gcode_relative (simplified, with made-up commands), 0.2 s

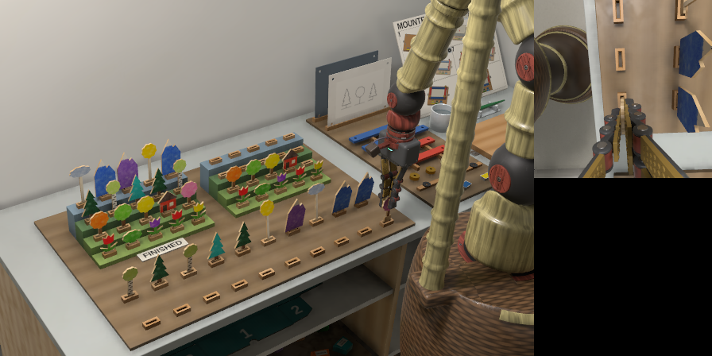R 383 82 79, 0 0 -100, 95 33 0, 3. Base. Camera -1031 849 1155, 80 -26 -55, -28 -96 4

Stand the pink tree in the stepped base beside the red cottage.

G91 G1 X1.4 Y0.9 Z33.1 A0.0 B0.0 C0.0 S0.1
